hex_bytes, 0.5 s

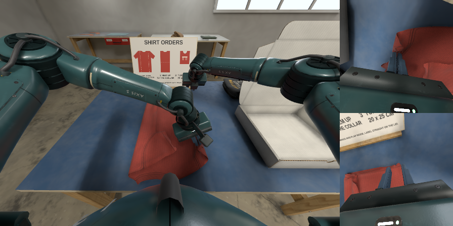R 117 327 574, 0 83 56, 100 0 0, 28. L 104 364 243, 37 93 5, -91 37 -16, 3. Base. Head 0 42. Camera 424, 0 67 74, 100 0 0

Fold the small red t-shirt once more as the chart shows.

7237E8A13800800800BF18038067FD800800800FC2800800800800800
